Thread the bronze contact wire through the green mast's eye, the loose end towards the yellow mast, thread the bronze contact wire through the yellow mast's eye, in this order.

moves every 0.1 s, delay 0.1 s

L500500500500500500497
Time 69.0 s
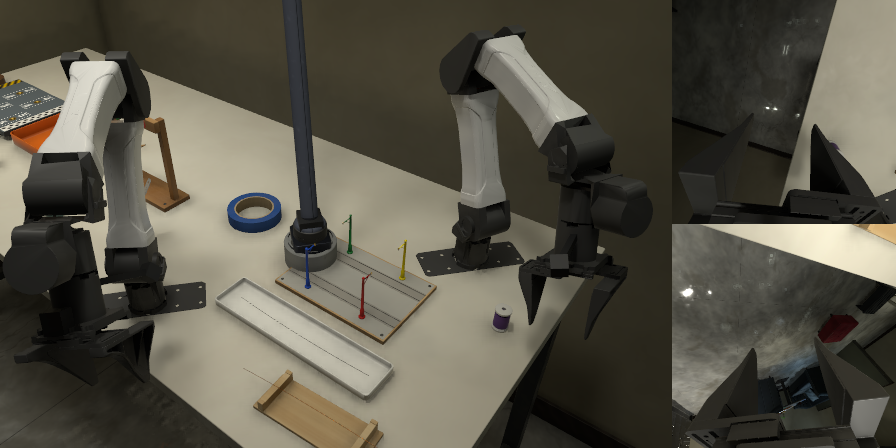C537 R430650371517581444596475492075 L580653396504592461424528559075

L496500499498505496500
L491499496496512491493
L482499493493524483500
L473497489490536476495
L467496487487546470500
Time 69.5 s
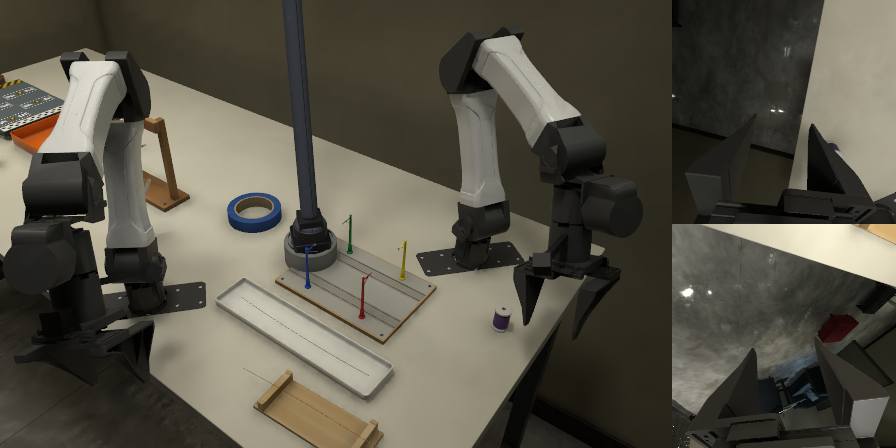C537 R430650371517581444596475492075 L574654395505590457437536569063

L464495487486552466496
L464494487485555464500
L464494487484556463495
L463494487484556463500
L462495488483556462496
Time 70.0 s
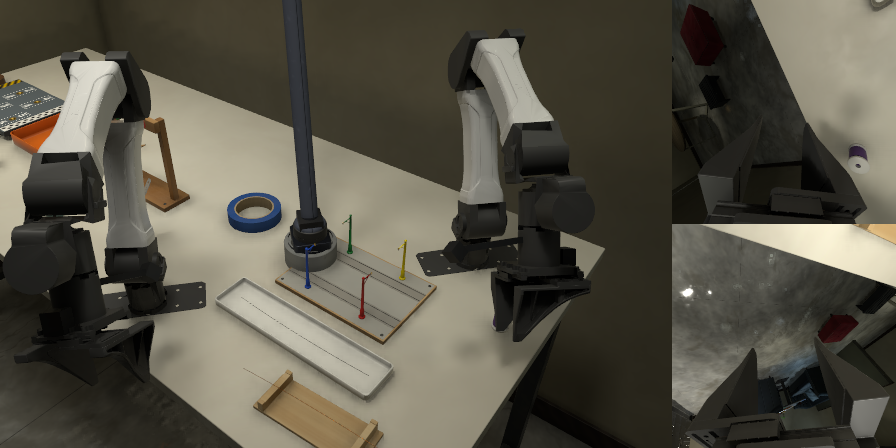C537 R430650371517581444596475492075 L560653393504582443498558582054

L460494488481556463500
L459494488480556463496
L457494488478555463500
L454494488476555463495
L452495489475555464500
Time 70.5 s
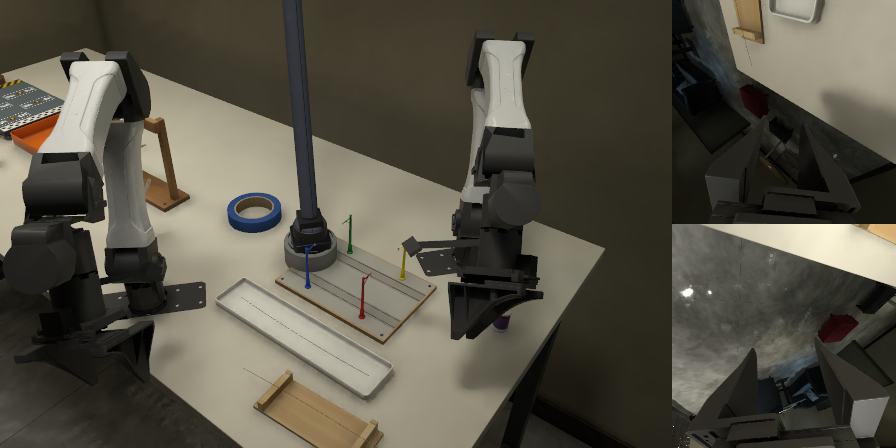C537 R430650371517581444596475492075 L543652391490570430567557547041

L451496490474554465496
L449495491473554465500
L447495494472555466496
L446495495471555466500
L447495495471555465495
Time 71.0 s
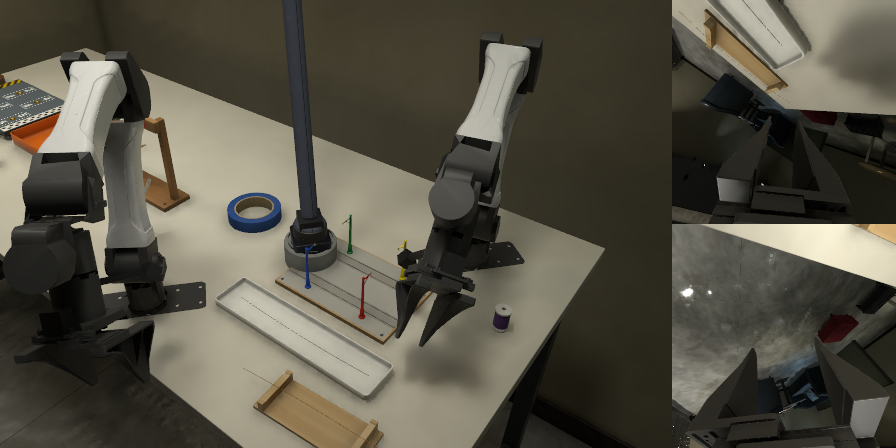C537 R430650371517581444596475492075 L523653390467560427594528480033

L447495496470555465500
L448496496470554465496
L449498497469553465500
L449499498469553465495
L449500499468553466500
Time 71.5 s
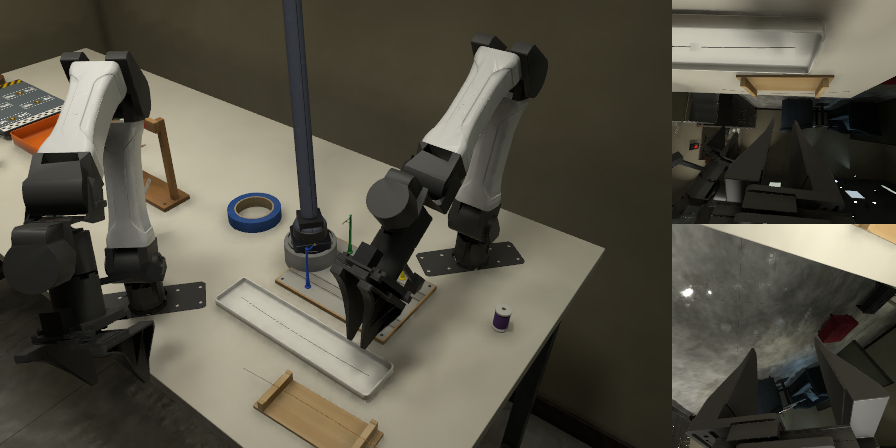C537 R430650371517581444596475492075 L502654391445558440558475423019

L449502501469554465496
L450505503469553466500
L451506505470551468500
L456510507473547471500
L461511508476542474500
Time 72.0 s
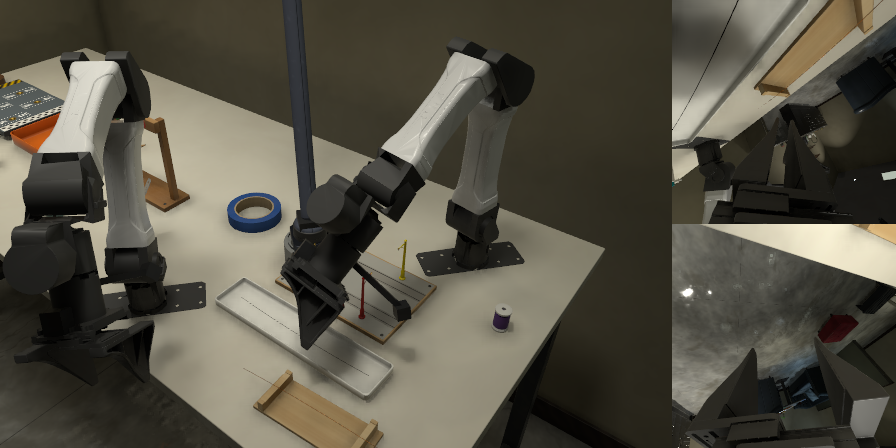C537 R430650371517581444596475492075 L483656393436563456493438422015

L468511506480534480500
L475509503484525486500
L483506501488517492500
hold
hold
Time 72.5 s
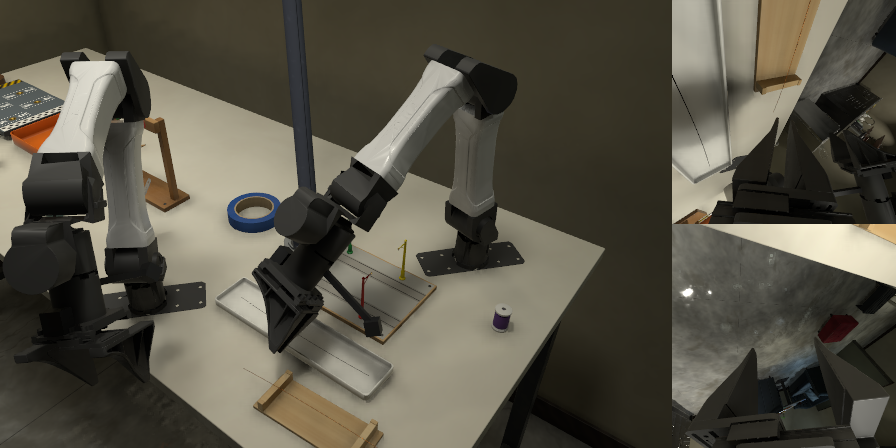C537 R430650371517581444596475492075 L474660394436567463461430439015

hold
L496499499
L495504500
L494510501
L491516501498502502500
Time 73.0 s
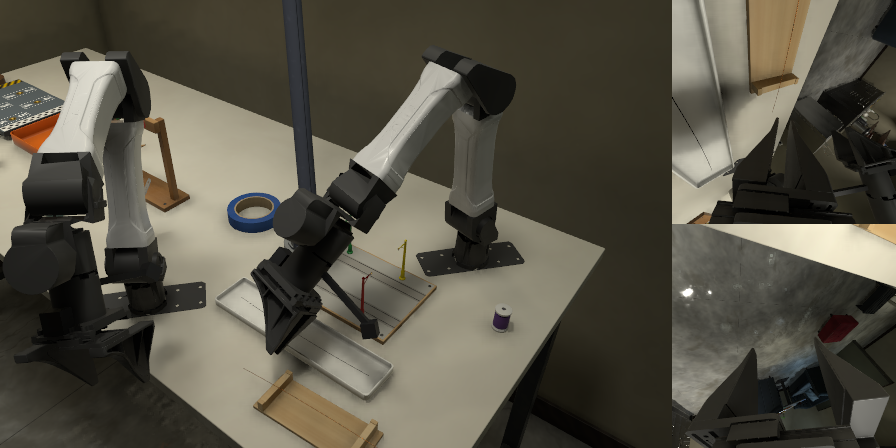C537 R430650371517581444596475492075 L473660394435567463459429443015

L487519500497503503500
L485518499496504504500
L483513497
L483506495496503505500
L485500495496503505500
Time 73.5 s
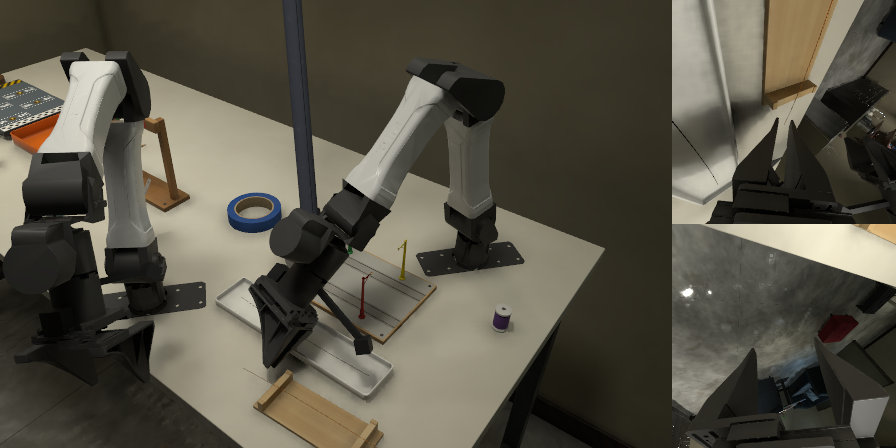C537 R430650371517581444596475492075 L471669395435567464458429444015

L488497496
L491496497
hold
hold
L494499498499501502500
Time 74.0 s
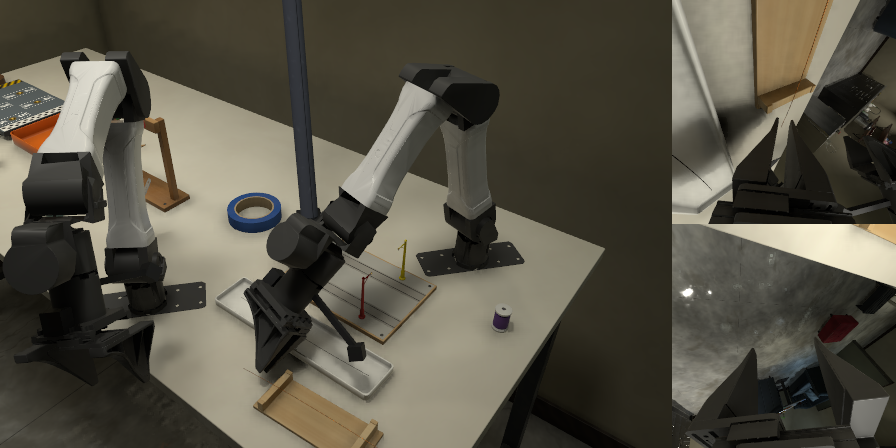C537 R430650371517581444596475492075 L468669393432564463459426446015

L492501498500500502500
L490503497
L488503496
L488504495
L490504495500499502500
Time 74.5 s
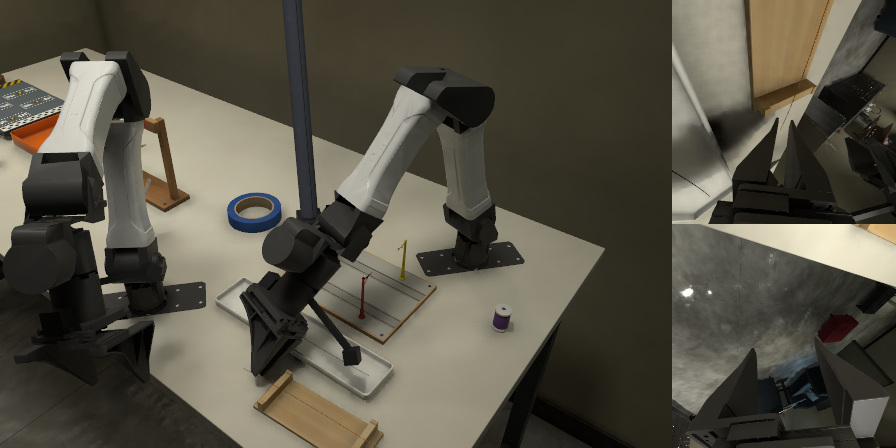C537 R430650371517581444596475492075 L466671393432564464459426446015

L492502496
L493501497
hold
hold
hold
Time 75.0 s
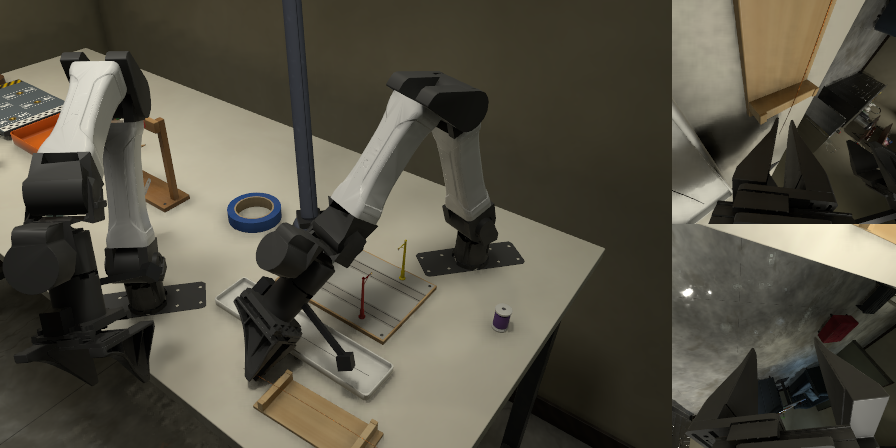C537 R430650371517581444596475492075 L464672392432564464460426446015

L498498498499499502496
hold
L498498499499499502489
L499498499
L499498499
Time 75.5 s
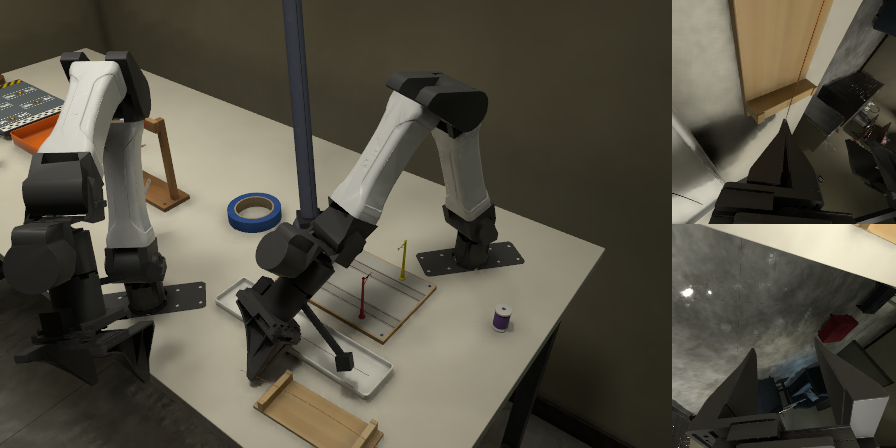C537 R430650371517581444596475492075 L464672392432563463460426446000

L500498499500499501500
hold
L501498500500499500500
L501499500501499499500
L502496501
L503493501
L504489501
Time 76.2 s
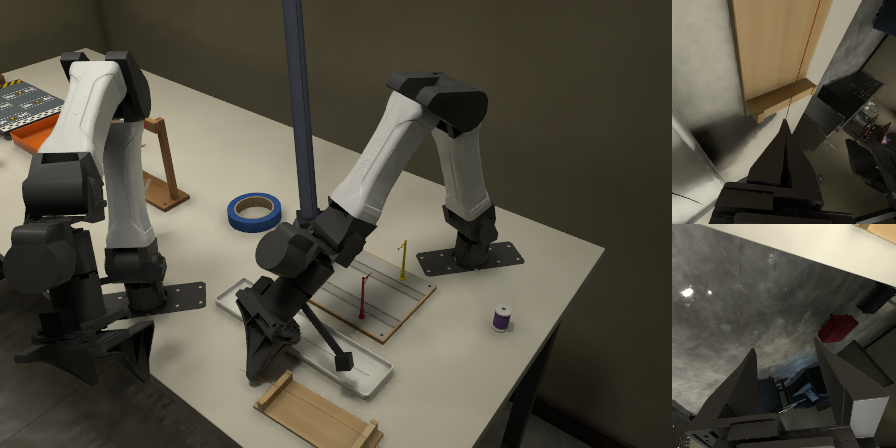C537 R430650371517581444596475492075 L464671392431563463460426446000

L504485501
L503485501
L503486501
L504491502
L504495502
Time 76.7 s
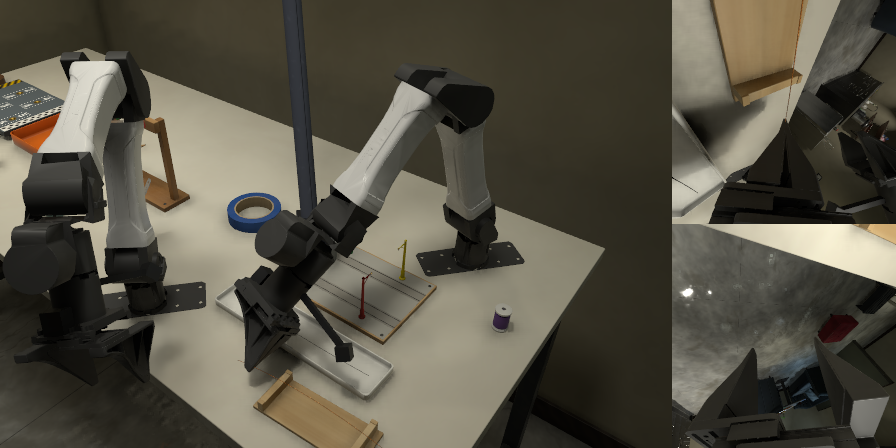C537 R430650371517581444596475492075 L464666392431562463461425447000

hold
hold
hold
L503499500501499499500
L502499500
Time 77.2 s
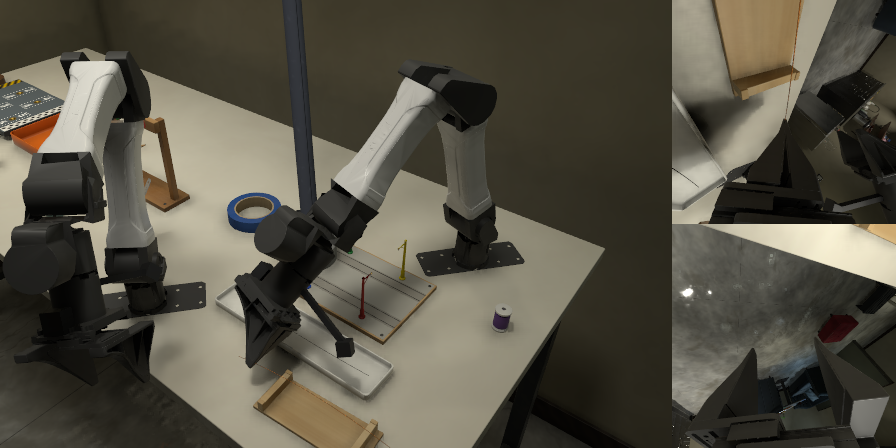C537 R430650371517581444596475492075 L464665392432563464460426446000

L503497500
L509490503499499498500
L518480508497499496500
L532467520495498494500
L545460533494498492500
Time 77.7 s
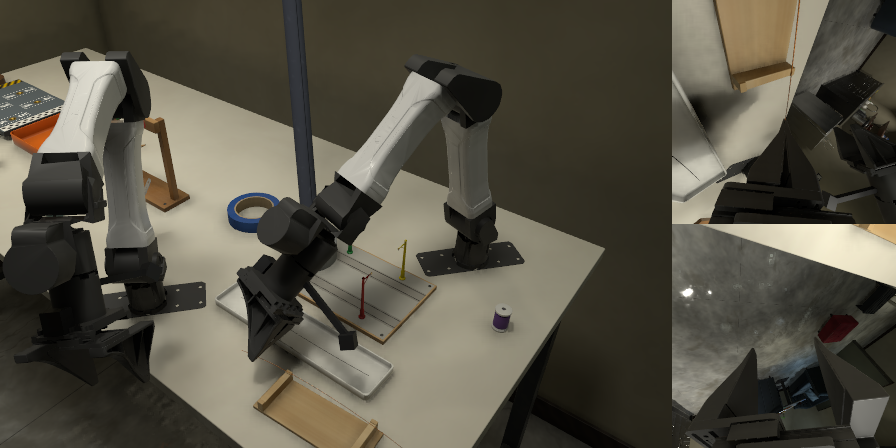C537 R430650371517581444596475492075 L466660393432563463460425447000

L553461547
L558467556497497491500
L559477564499498491500
L559486570501498491500
L559495574503500492500
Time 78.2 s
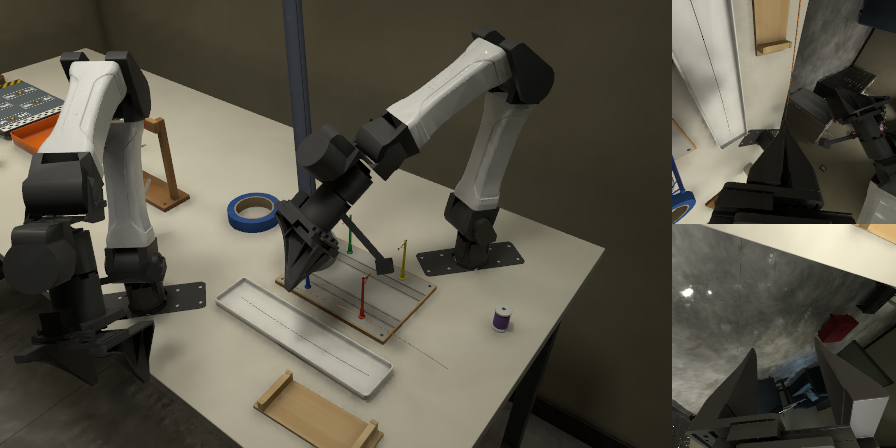C537 R430650371517581444596475492075 L481642412432561459458422453000

L559501576504501492500
L558508576505501493500
L557513575506502493500
L552513575506502493500
L546510574504502494500
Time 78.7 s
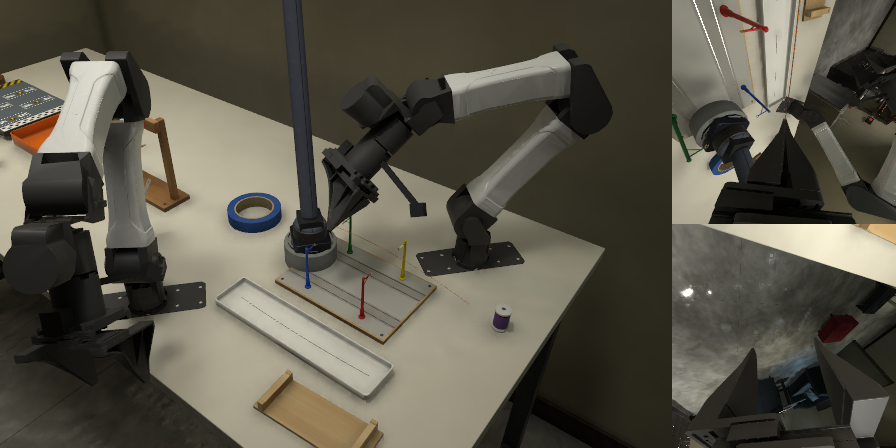C537 R430650371517581444596475492075 L496639445428563471452424456000

L532502573501500494500
L518493569497498495500
L498486565493494496500
L482486563492492497500
L468490561492491497500
